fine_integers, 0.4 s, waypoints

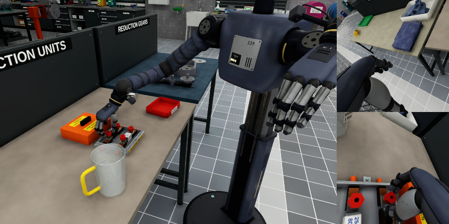R 567 -328 64, 0 1 -100, 100 6 0, 32, tips 15 23 124, 23 70 125, 7 70 126, -10 40 66, -21 39 60. L 438 370 447, 0 0 -100, -100 0 0, 96, tips 15 12 123, 21 -106 124, 4 -106 125, -13 -107 122, -28 -104 102. Base. Camera 864 549 659, -51 -71 -48, -82 58 2
56726,-32798,6389,-21482,-22882,-81,3178,1521,2324,12444,2328,6970,12548,658,7035,12555,-978,4029,6578,-2114,3883,5990,43839,36962,44676,22220,-22202,-6,9600,1501,1197,12309,2111,-10564,12424,399,-10618,12530,-1256,-10691,12154,-2816,-10436,10223,0,0,0

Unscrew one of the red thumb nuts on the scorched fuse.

56889,-32913,6389,-29156,-11693,15,3165,1608,2288,12446,2326,6975,12546,652,6952,12561,-986,4014,6544,-2087,3872,5994,43801,37014,44580,22223,-22200,-1,9600,1501,1197,12309,2111,-10564,12424,399,-10618,12530,-1256,-10691,12154,-2816,-10436,10223,-8,-1,-5
